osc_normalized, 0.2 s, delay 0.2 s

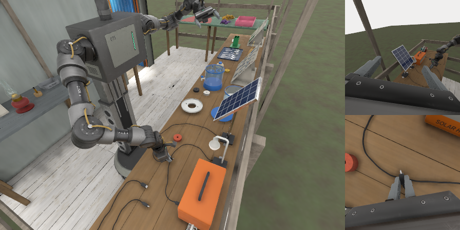R 521 -228 813, 26 22 -94, 66 -75 0, 12. L 452 432 1370, 66 -73 -19, -74 -59 -32, 110. Camera 824 -646 1635, -39 62 -68, 87 50 -4

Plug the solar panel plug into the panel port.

[0.104, -0.095, 0.110, 0.002, -0.003, -0.228, 1.00, 0.000, 0.000, 0.000, 0.000, 0.000, 0.000, -1.00]
